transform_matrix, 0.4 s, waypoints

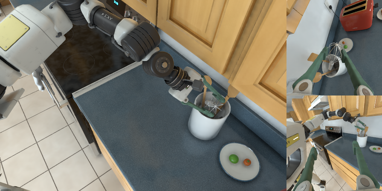R 447 -123 447, -10 99 -11, 99 10 -2, 124. L 761 407 349, 79 -3 -61, -49 -63 -60, 42. Camera 594 -23 913, -10 61 -79, 99 16 -1
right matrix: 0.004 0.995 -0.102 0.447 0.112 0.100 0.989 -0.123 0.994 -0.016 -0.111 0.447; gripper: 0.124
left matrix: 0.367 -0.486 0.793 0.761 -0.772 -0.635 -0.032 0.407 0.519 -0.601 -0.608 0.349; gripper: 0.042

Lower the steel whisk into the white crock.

right matrix: 0.004 0.995 -0.102 0.447 0.113 0.101 0.988 -0.122 0.994 -0.016 -0.112 0.447
left matrix: 0.352 -0.382 0.854 0.774 -0.607 -0.788 -0.103 0.449 0.713 -0.482 -0.510 0.289; gripper: 0.033
